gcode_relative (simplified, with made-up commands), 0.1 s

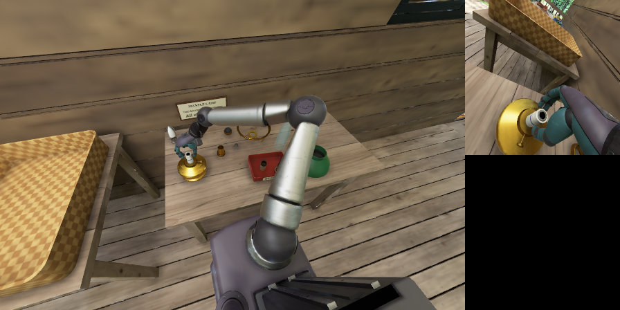R 517 201 141, -4 1 -100, 26 96 0, 39, tips 15 19 124, 24 74 125, 6 74 126, -10 42 57, -22 41 52. Base. Head -17 52. Camera 15 131 730, 59 -18 -79, -29 -96 0

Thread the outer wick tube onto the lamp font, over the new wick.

G91 G1 X0.7 Y-1.9 Z15.1 A0.0 B0.0 C0.0 S58.0
M100 (ring) 0.0 0.3 1.7
M100 (little) 0.0 0.4 1.1
